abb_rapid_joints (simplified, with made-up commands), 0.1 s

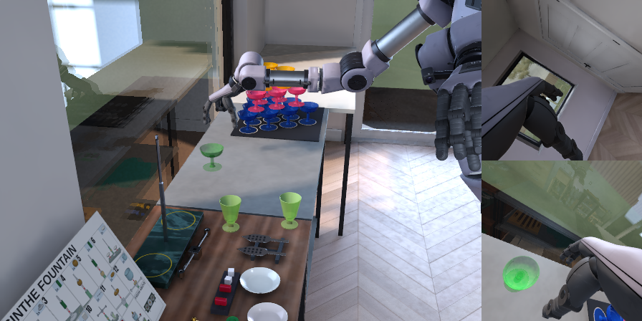R joints 30 25 59 6 -57 27, 598 -557 138, 0 0 -100, 81 -58 0, 89, tips 15 -5 124, 25 98 125, 5 99 125, -11 40 66, -27 38 59. L joints 20 19 138 -39 -109 8, 387 465 476, 10 58 -81, -68 -56 -48, 96, tips 15 12 123, 26 -105 124, 5 -106 125, -16 -106 122, -40 -102 103. Torso joints 740. Base. Camera 750 1012 762, -12 -89 -44, -99 14 -1
T_ROB_R: MoveAbsJ [29.6,25.4,58.9,6.1,-57.4,27.3], v10, fine, tool0;
T_ROB_R: g_MoveTo 88.7;
T_ROB_R: Set_thumb [15.4,-5.2,123.9];
T_ROB_R: Set_index [25.2,98.3,125.1];
T_ROB_R: Set_middle [5.0,98.6,125.4];
T_ROB_R: Set_ring [-11.3,40.0,65.9];
T_ROB_R: Set_little [-27.0,37.6,59.3];
T_ROB_L: MoveAbsJ [19.6,18.6,138.1,-38.8,-108.6,7.8], v10, fine, tool0;
T_ROB_L: g_MoveTo 96.0;
T_ROB_L: Set_thumb [15.0,12.0,123.1];
T_ROB_L: Set_index [25.9,-105.4,124.4];
T_ROB_L: Set_middle [5.0,-106.2,125.3];
T_ROB_L: Set_ring [-16.1,-106.4,121.7];
T_ROB_L: Set_little [-39.7,-102.0,103.2];
Set_torso [740.2];
Set_base [0.0,0.0,0.0];

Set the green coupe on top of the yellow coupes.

T_ROB_R: MoveAbsJ [33.4,20.5,51.7,2.6,-52.7,24.7], v300, fine, tool0;
T_ROB_R: g_MoveTo 88.3;
T_ROB_R: Set_thumb [15.5,-5.1,123.9];
T_ROB_R: Set_index [25.0,98.3,125.1];
T_ROB_R: Set_middle [5.0,98.3,125.3];
T_ROB_R: Set_ring [-11.3,40.0,66.0];
T_ROB_R: Set_little [-27.6,37.5,58.8];
T_ROB_L: MoveAbsJ [19.6,18.6,138.1,-38.7,-108.7,7.9], v10, fine, tool0;
Set_base [0.0,-0.1,0.0];
